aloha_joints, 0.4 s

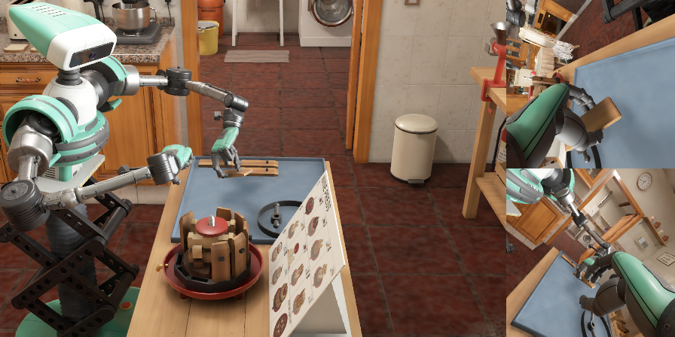R joints 58 72 -40 101 144 -77 -78, 435 -203 250, 5 53 -85, -16 84 51, 30, tips 15 24 124, 24 69 126, 6 69 126, -10 40 66, -21 39 60. L joints 78 50 -72 96 109 -70 -96, 509 109 103, 37 -18 -91, 59 80 8, 39, tips 15 -19 124, 23 -73 125, 6 -73 125, -10 -42 56, -22 -42 51. Torso joints 227. Base. Camera 900 -1619 1030, -16 87 -46, 98 18 0
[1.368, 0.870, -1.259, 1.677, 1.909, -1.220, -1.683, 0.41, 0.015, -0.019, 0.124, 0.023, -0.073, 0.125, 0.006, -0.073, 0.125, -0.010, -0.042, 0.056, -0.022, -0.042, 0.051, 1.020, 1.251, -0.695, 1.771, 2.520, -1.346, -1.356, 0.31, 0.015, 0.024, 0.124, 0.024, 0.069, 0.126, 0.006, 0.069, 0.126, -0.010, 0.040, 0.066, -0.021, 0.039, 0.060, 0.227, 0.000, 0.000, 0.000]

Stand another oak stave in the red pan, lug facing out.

[1.318, 0.795, -1.175, 1.697, 2.028, -1.310, -2.166, 0.25, 0.016, -0.036, 0.121, 0.022, -0.064, 0.124, 0.006, -0.065, 0.123, -0.011, -0.042, 0.056, -0.021, -0.041, 0.052, 1.033, 1.043, -0.770, 1.696, 2.538, -1.295, -1.446, 0.31, 0.015, 0.024, 0.124, 0.024, 0.070, 0.126, 0.006, 0.069, 0.126, -0.010, 0.040, 0.066, -0.021, 0.039, 0.060, 0.226, 0.000, 0.000, 0.000]
